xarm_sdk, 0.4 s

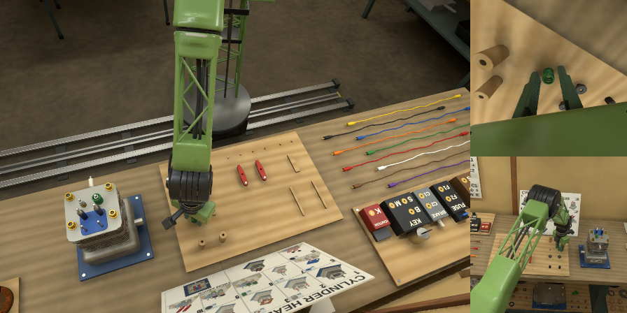R 1033 -73 20, 0 0 -100, -51 -86 0, 32. Base. Camera 1339 -40 864, -53 9 -85, 4 100 9
arm.set_servo_cartesian([1033.3, -73.4, 20.0, -180.0, -0.1, -30.4])
arm.set_gripper_position(265)
base.move(0.0, 0.0, 0.0)

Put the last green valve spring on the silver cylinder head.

arm.set_servo_cartesian([1033.1, -73.3, 19.7, -180.0, -0.1, -30.4])
arm.set_gripper_position(4)
base.move(0.1, -0.1, 0.0)
